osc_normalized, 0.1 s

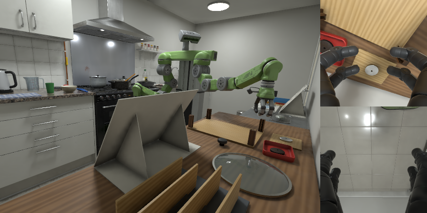R 382 -251 770, 0 0 -100, 0 100 0, 126, tips 18 -74 147, 18 74 147, -18 74 147, -18 -74 147. L 372 712 980, 0 0 -100, -92 -39 0, 47, tips 18 32 131, 18 -31 131, -18 -32 131, -18 31 130. Base. Camera 1365 813 1192, -76 -61 -22, -63 77 4

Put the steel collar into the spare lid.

[0.000, 0.000, 0.000, 0.000, 0.000, 0.000, -1.00, 0.000, 0.000, 0.000, 0.000, 0.000, 0.000, 0.000, 0.000, 0.000, 0.000, 0.000, 0.000, 0.002, -0.002, 0.001, 0.000, 0.000, 0.000, 0.25, 0.000, 0.000, 0.000, 0.000, 0.000, 0.000, 0.000, 0.000, 0.000, 0.000, 0.000, 0.000, -0.010, 0.026, 0.000]
